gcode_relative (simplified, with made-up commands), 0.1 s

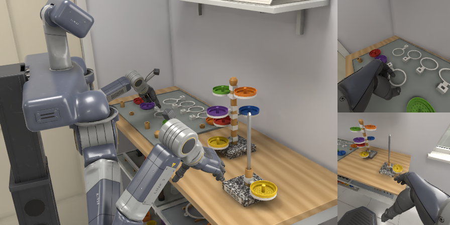R 322 -291 1072, -13 47 -87, 99 12 -8, 96, tips 15 -12 123, 21 106 124, 4 106 125, -13 107 122, -28 104 102. L 482 595 949, 46 -9 -88, -17 -99 1, 19, tips 15 -23 125, 15 -71 126, 7 -43 74, -10 -40 66, -22 -39 59. Base. Camera -9 -1158 1631, 27 89 -37, 94 -32 -7

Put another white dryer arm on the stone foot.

T2 G91 G1 X-0.2 Y23.5 Z-4.1 A0.1 B-0.2 C2.6 S18.8
